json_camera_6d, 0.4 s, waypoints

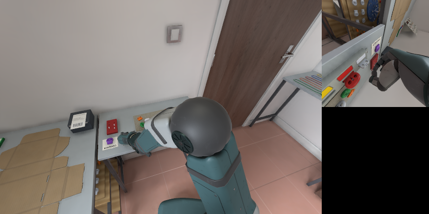R -178 143 744, -1 -24 97, -97 23 5, 0, tips 18 37 106, 20 52 108, 6 44 67. Base. Head 7 44. Camera 683, 0 -72 -69
{"arm": {"position": [-0.178, 0.143, 0.744], "rotation": [0.239, 0.942, 0.235, -0.971, 0.235, 0.047], "gripper": 0.000, "thumb": [0.018, 0.037, 0.106], "index": [0.020, 0.052, 0.108], "middle": [0.006, 0.044, 0.067]}, "base": [0.000, 0.000, 0.000], "head": [0.124, 0.767]}

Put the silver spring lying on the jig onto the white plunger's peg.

{"arm": {"position": [-0.181, 0.152, 0.749], "rotation": [0.244, 0.935, 0.259, -0.969, 0.242, 0.039], "gripper": 0.000, "thumb": [0.018, 0.038, 0.105], "index": [0.019, 0.050, 0.107], "middle": [0.007, 0.044, 0.068]}, "base": [0.000, 0.000, 0.000], "head": [0.125, 0.767]}
